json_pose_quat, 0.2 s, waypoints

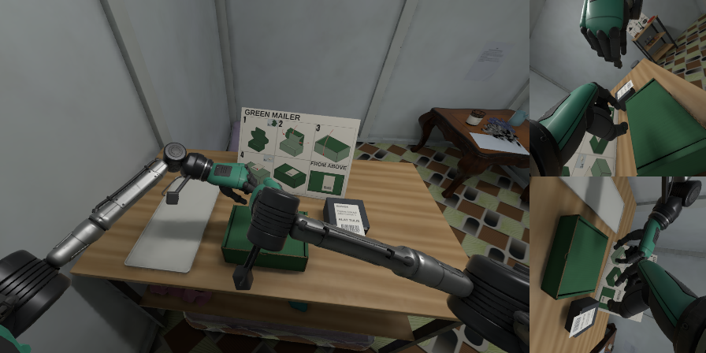R 408 7 240, 45 -52 -72, 60 78 -18, 18, tips 15 22 124, 16 68 125, 7 43 74, -10 40 66, -21 39 59. L 487 99 178, 13 -42 -90, 5 91 -42, 17, tips 15 -24 124, 15 -68 125, 6 -43 74, -10 -40 66, -22 -39 59. Base. Head 7 41. Camera 103 11 636, 72 9 -69, 12 -99 0
{"right": {"position": [0.408, 0.007, 0.240], "rotation": [0.315, 0.269, 0.888, -0.199], "gripper": 0.018, "thumb": [0.015, 0.022, 0.124], "index": [0.016, 0.068, 0.125], "middle": [0.007, 0.043, 0.074], "ring": [-0.010, 0.040, 0.066], "little": [-0.021, 0.039, 0.059]}, "left": {"position": [0.487, 0.099, 0.178], "rotation": [0.071, 0.012, 0.974, -0.214], "gripper": 0.017, "thumb": [0.015, -0.024, 0.124], "index": [0.015, -0.068, 0.125], "middle": [0.006, -0.043, 0.074], "ring": [-0.010, -0.040, 0.066], "little": [-0.022, -0.039, 0.059]}, "base": [0.000, 0.000, 0.000], "head": [0.122, 0.714]}

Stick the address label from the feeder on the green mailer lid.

{"right": {"position": [0.421, -0.041, 0.193], "rotation": [0.391, 0.031, 0.870, -0.298], "gripper": 0.013, "thumb": [0.015, 0.029, 0.123], "index": [0.016, 0.063, 0.124], "middle": [0.006, 0.043, 0.074], "ring": [-0.010, 0.040, 0.065]}, "left": {"position": [0.487, 0.099, 0.177], "rotation": [0.069, 0.013, 0.974, -0.216], "gripper": 0.009, "thumb": [0.015, -0.029, 0.124], "index": [0.015, -0.062, 0.125], "ring": [-0.010, -0.040, 0.067], "little": [-0.021, -0.039, 0.059]}, "base": [0.000, 0.000, 0.001]}
